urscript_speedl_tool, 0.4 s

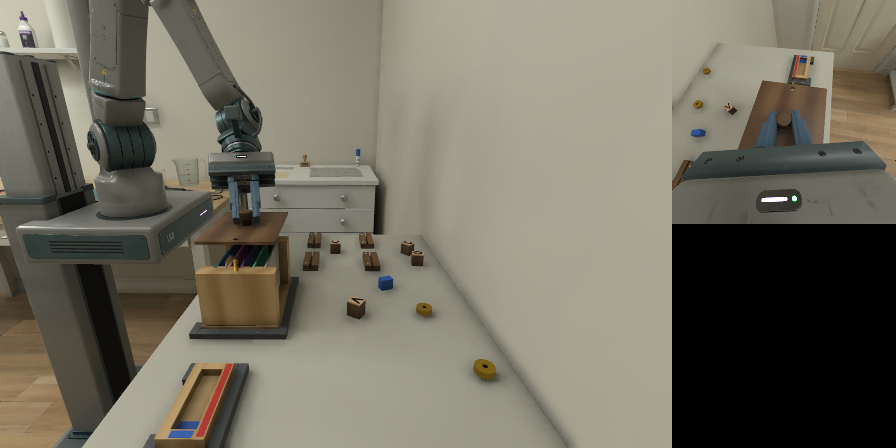R -147 162 516, 21 64 -74, -96 0 -27, 20. Base. Camera 316, 0 32 95, 100 -1 0

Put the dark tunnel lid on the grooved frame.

speedl(in_tool([0.021, 0.005, 0.070, 0.00, 0.00, 0.00]), a=5)
rq_move(255)
set_base([0.000, 0.000, 0.000])
